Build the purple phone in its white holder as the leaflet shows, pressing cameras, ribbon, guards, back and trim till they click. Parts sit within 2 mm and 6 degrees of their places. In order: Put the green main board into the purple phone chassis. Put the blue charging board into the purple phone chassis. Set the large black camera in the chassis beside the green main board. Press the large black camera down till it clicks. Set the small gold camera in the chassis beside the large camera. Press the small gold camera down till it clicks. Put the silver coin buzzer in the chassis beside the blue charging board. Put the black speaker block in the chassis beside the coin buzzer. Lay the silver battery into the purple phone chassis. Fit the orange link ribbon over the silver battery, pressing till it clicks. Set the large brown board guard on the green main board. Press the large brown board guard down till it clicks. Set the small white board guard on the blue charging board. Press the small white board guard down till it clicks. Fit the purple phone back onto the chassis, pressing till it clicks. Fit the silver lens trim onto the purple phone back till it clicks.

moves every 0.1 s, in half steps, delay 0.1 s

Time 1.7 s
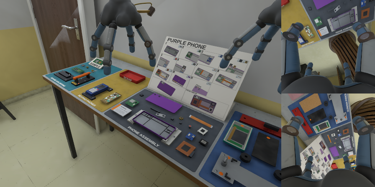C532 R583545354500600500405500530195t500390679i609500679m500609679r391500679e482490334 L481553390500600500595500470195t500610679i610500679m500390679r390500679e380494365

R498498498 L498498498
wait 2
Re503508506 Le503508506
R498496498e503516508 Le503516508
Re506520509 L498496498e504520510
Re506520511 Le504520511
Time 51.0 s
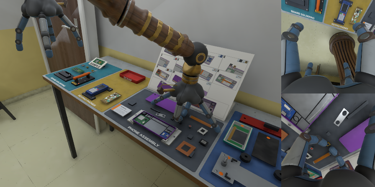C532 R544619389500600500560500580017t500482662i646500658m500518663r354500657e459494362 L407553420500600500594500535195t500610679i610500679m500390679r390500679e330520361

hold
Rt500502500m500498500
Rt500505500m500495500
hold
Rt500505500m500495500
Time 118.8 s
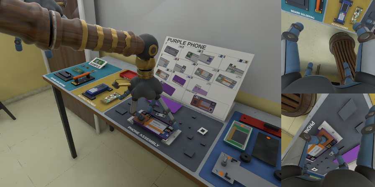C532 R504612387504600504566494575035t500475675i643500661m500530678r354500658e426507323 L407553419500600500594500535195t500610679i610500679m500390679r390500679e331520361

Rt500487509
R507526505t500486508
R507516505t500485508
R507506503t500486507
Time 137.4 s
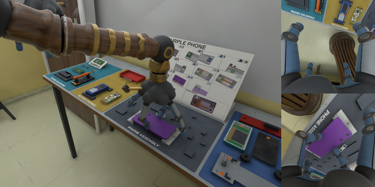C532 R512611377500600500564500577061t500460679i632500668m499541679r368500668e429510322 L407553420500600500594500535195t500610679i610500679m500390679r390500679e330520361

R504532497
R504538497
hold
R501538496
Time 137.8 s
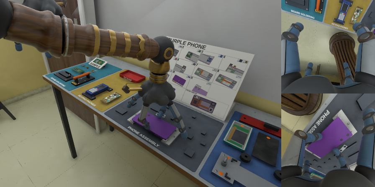C532 R512612377500600500564500577062t500459678i632500668m499541677r368500668e430511322 L407553419500600500594500535195t500610679i610500679m500390679r390500679e330520361

hold
hold
hold
R501526496
R501516496r499500500
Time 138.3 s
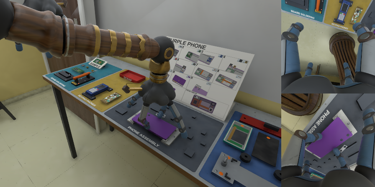C532 R512612377500600500564501577062t500459678i632500668m499541677r368500668e430511323 L407553420500600500594500535195t500610679i610500679m500390679r390500679e331520361

R501504496i501500499r499500499
R501496496t500503500i502500499m501496500r499500499
R501496496t500501500i505500497m501499500r496500497
Rt500498500i509500493m500502500r490500493
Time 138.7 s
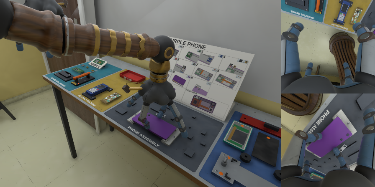C532 R513611377500600500564500577061t500459679i634500667m500540679r367500667e429511322 L408553420500600500594500535195t500610679i610500679m500390679r390500679e331520361

Rt500496500i510500491m500504500r489500491
Rt500496500i508500493m500504500r492500493
Ri505500496
R502498498
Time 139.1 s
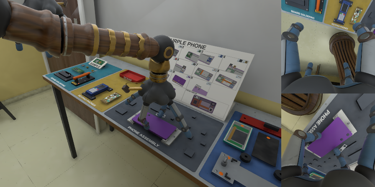C532 R512611377500600500564500577069t500456679i645500658m500544679r356500659e429510322 L407553420500600500594500535195t500610679i610500679m500390679r390500679e330520361

R502494500
R502490502
R507488505500496500500
R510490512500494500500t500503500m500498500
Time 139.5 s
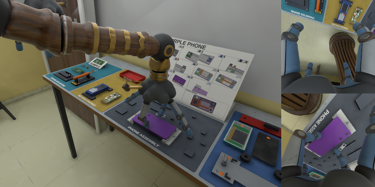C532 R513610377500600500564500577070t500455679i646500658m500545679r355500658e429510322 L407553420500600500594500535195t500610679i610500679m500390679r390500679e330520361

R516492520500490500500t500509500m500492500
R519494529500488502500t500512500m500489500
R527496538500484502500t500512500m500489500
R528496544500482500500t500512500m500488500
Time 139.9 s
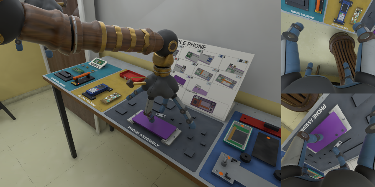C532 R516608383500600500557500582051t500466679i646500658m500536679r355500658e433512324 L407553420500600500594500535195t500610679i610500679m500390679r390500679e330520361

R527498540502482500500t500512500m500488500
R522498535502484500500t500513500m500488500
R519498525502488500500t500506500m500488500
R511498518502492500500t500504500m500494500
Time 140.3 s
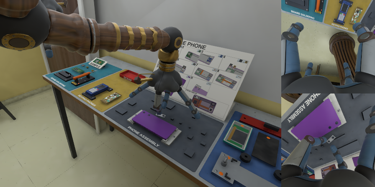C532 R522608392500600499546500589022t500481679i646500658m500523679r355500658e441515329 L407553420500600500594500535195t500610679i610500679m500390679r390500679e330520361

R508498509t500502499m500498499
Rt500504499i497500503m500497498r503500503
Rt500501500i501500500m500498500r499500500
hold
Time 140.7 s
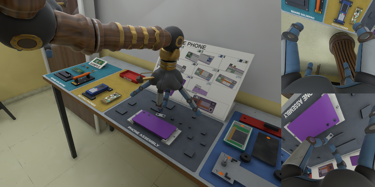C532 R523607394500600500544500590013t500485678i645500658m500517678r355500659e443515330 L407553420500600500594500535195t500610679i610500679m500390679r390500679e330520361

Ri501500499
hold
hold
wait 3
R500512498500498500500i502500498
